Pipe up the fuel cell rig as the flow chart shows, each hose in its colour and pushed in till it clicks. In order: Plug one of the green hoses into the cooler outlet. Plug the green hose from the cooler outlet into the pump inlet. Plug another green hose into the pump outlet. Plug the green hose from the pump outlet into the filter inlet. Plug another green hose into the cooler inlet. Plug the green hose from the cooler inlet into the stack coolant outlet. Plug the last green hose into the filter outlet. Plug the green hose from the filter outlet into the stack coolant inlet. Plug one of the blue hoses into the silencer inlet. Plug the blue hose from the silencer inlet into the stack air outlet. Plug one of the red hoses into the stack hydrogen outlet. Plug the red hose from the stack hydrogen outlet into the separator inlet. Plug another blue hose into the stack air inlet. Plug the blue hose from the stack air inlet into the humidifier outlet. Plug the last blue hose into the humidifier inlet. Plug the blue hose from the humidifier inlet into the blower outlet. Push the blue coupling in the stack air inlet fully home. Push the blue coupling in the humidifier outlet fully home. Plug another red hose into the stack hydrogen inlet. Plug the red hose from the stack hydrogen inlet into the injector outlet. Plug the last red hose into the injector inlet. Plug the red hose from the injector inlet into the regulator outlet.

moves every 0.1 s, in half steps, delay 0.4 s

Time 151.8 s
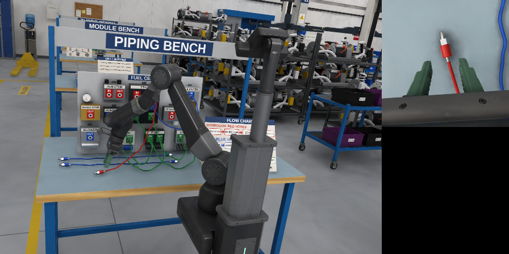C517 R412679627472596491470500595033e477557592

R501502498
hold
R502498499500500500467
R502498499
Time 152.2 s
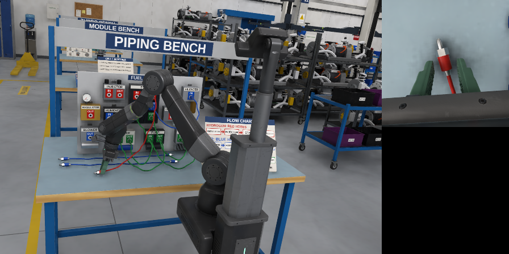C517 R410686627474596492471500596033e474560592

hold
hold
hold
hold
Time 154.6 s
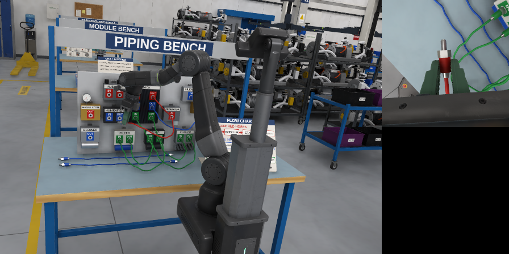C517 R435621646479598507527499596016e512535581

R566418538502522501500
R566418538501524502500
R567420540501526502500
R569430543501528502500
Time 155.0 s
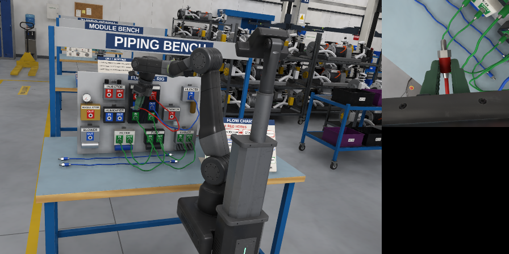C517 R449603654479597511544499590016e522531579

R564464552503532503500
R562504560503534503500
R554544566503530503500
R549566568503528503500
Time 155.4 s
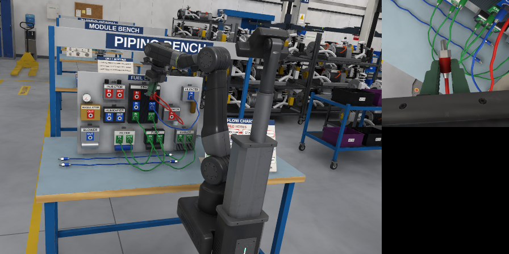C517 R463587663480597516560499580016e528530577

R547574568504526501500
R546576565504526501500
R545578559504524501500
R545584555506524502500
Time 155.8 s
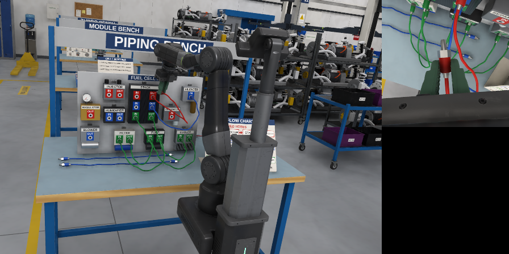C517 R474593676482596522576500564016e528531582

R543588546506524502500
R541588539504522501500
R536580533504518501500
R527566529504514501500
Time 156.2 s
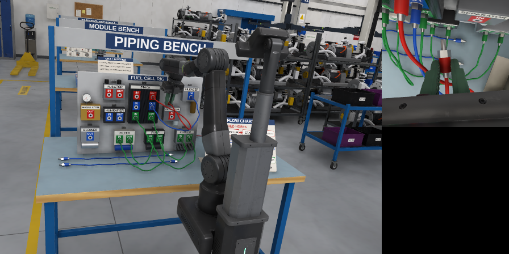C517 R484611690485595527587500549016e526533590

R515542527504510501500
R503524526
R499508516
R501502504500500500500
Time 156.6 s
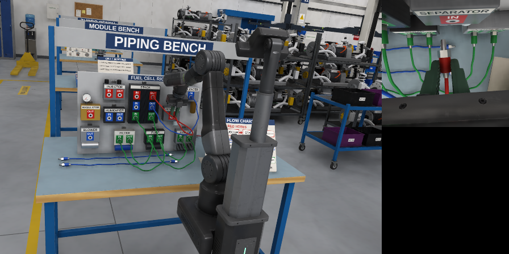C517 R491628698488594531593499537016e524536598

hold
hold
hold
R501498498
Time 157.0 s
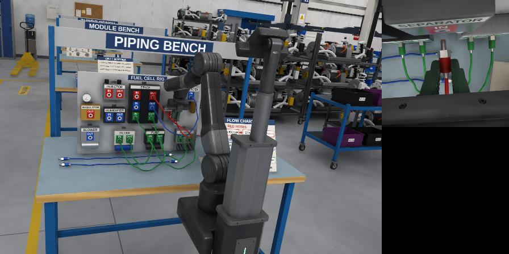C517 R491631702489594532594499535016e523538602

R499498498
hold
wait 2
R498500506500502500500
R497500512
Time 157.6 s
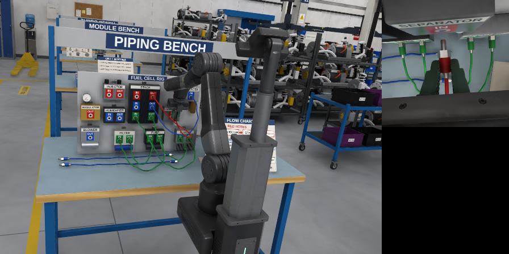C517 R491631701489594532594499535016e523538602

R496500513500502500500
R497500512
R497498512
R497498512
R498500508
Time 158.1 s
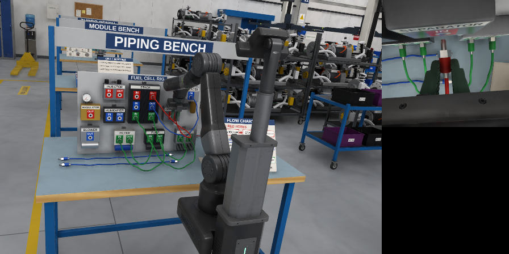C517 R490631703489594532594499534016e522539604

hold
hold
R497500512504500501500
R493502519
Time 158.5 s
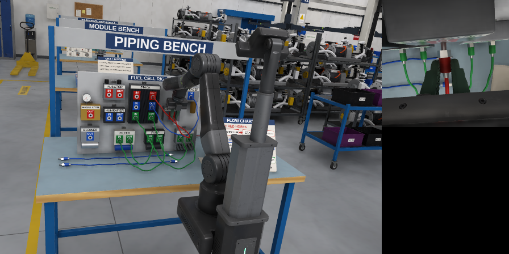C517 R490631705489594532594499533016e521540605

R491500524
R490500526
R490502526
hold
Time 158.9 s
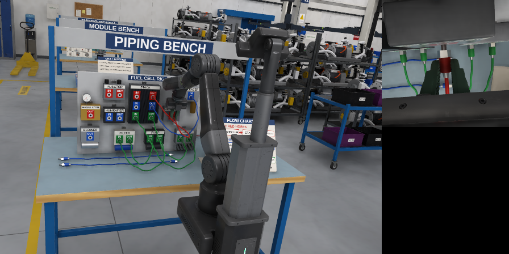C517 R489631707489594533594499533016e520541606

hold
R498500506503500503500
R501500496499500502500
R502498492500500500500
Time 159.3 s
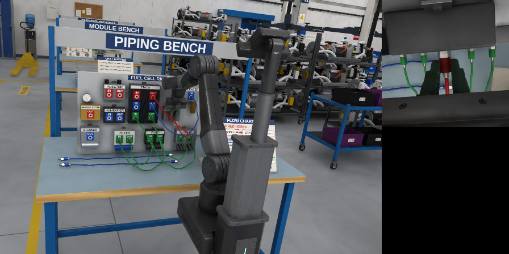C517 R489631708490594531594499533016e520542608

hold
hold
R501498498
R499500502500500500515
